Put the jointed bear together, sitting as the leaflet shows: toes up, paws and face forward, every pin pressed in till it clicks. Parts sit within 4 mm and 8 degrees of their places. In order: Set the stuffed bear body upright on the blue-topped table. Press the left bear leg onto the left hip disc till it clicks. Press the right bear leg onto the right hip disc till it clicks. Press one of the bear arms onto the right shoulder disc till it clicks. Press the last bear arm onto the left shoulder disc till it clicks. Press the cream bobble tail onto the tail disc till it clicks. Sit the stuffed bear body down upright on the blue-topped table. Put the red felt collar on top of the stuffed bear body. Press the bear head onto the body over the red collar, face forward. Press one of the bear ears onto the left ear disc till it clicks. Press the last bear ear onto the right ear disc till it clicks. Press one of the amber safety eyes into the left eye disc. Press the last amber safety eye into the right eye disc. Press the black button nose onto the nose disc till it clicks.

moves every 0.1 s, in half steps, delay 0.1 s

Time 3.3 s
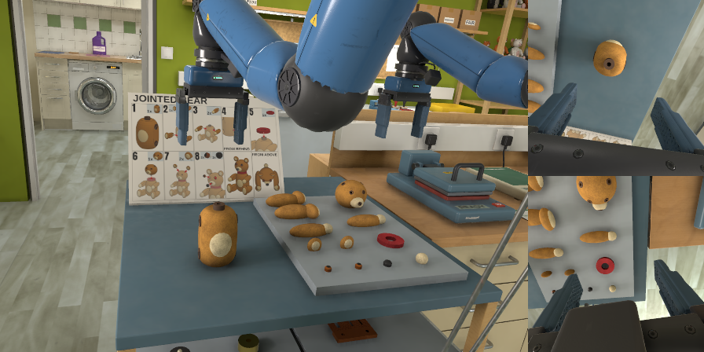C517 R581544484500600500592500538094e616506415 L479545432500600500408500462094e517510366

hold
B501504502
B503515507
B505529513
B508542518
L484506495 B510551522
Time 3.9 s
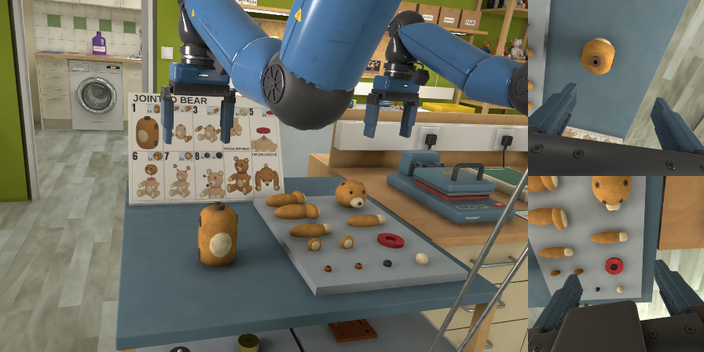C517 R571545482499600500591501541094e608506414 L470544428499600500409499459094e511510364

B510558525
R492498497 B510559526
B510555525
B509548522
B506538517
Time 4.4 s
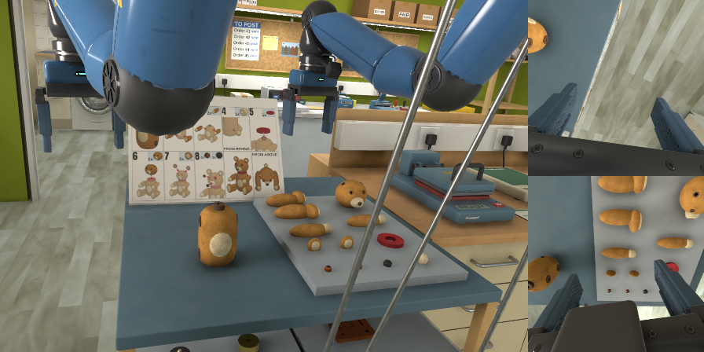C517 R523544471501600500587499549094e571506408 L428545407501600500413501451094e478510349

B504526512
B502512506
hold
hold
hold
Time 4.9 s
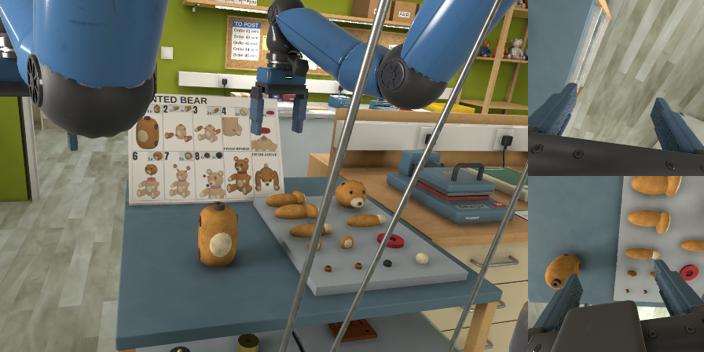C517 R511544467501600500586499552094e556506404 L417545400501600500414501448094e465510341

hold
hold
hold
hold
hold
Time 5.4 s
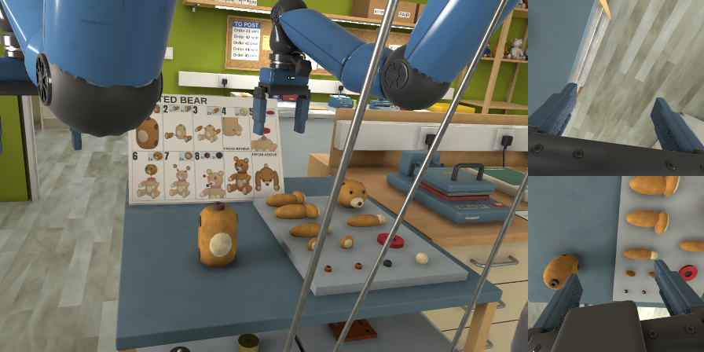C517 R511544467500600500586500552094e556506404 L418545401500600500414500448094e466510341

hold
hold
R502504499 L502504499
R499516498e500518500 L499518498e500518500
R497532499e500536500 L497534499e498536501
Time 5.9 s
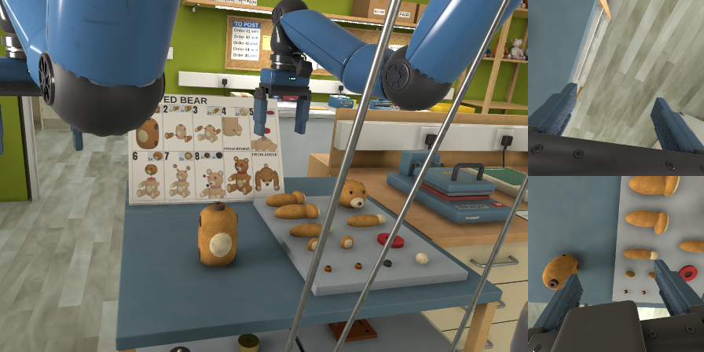C517 R512545467500600500586500552094e556506404 L418545401500600500414500448094e466510341

R497546499e500544500 L497546499e500544500
R498552501e501542497 L498552501e501542497
R503548501e502540499 L501546502e502540499
R503540501e500540500 L503538501e500540500
R502536499e500540500 L502536499e500540500
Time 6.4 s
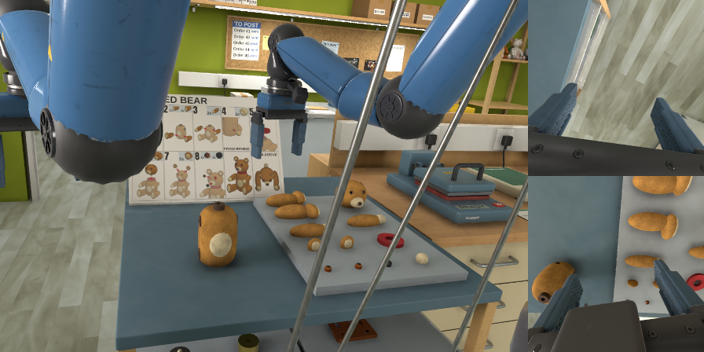C517 R511558467500600500586500552094e556517404 L418558401500600500414500448094e466520341

R499536498e500540500 L501538497e500540500
R499538498e500540500 L499538498e500540500
R500536500e500540500 L500536500e500540500
R500528500e499538503 L500528500e499538503
R500514500e499526503 L500514500e497526504
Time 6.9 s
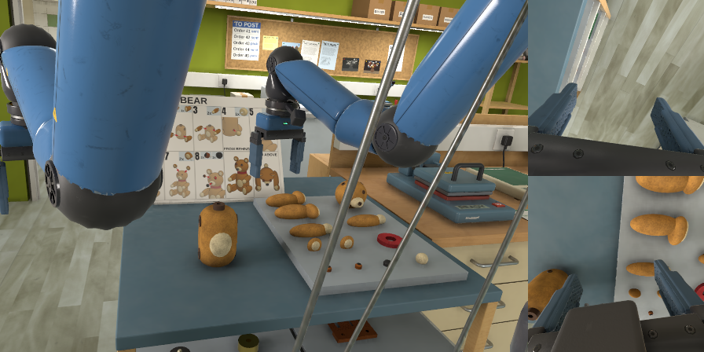C517 R511568467500600500586500552094e556528404 L418569401500600500414500448094e466532341

hold
hold
hold
R502502499 L502502499
R500502500500500500464
